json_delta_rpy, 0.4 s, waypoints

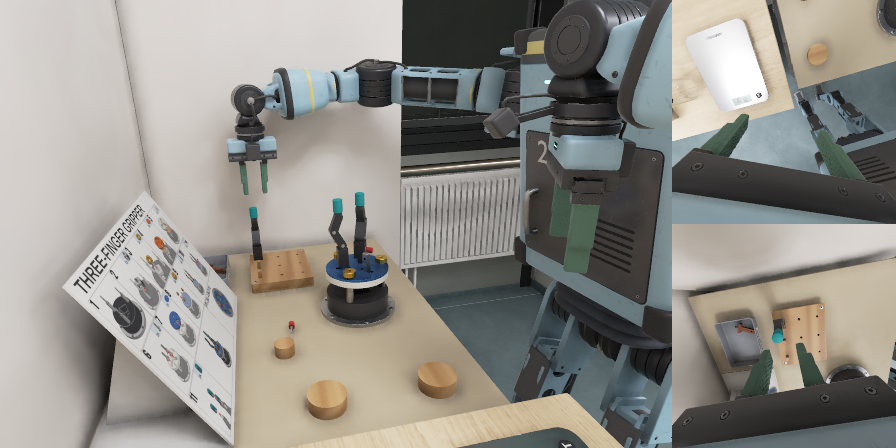R 558 -493 211, 1 -1 -100, -100 3 -1, 34. L 291 194 284, 0 0 -100, -57 -82 0, 94. Base. Camera 663 553 473, -26 -91 -33, -96 29 -4

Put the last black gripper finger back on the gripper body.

{"right": {"position": {"x": 8.1, "y": -20.4, "z": -31.1}, "rotation": {"roll": 0.8, "pitch": 0.8, "yaw": -3.4}}, "left": {"position": {"x": -0.2, "y": 0.3, "z": 0.1}}}
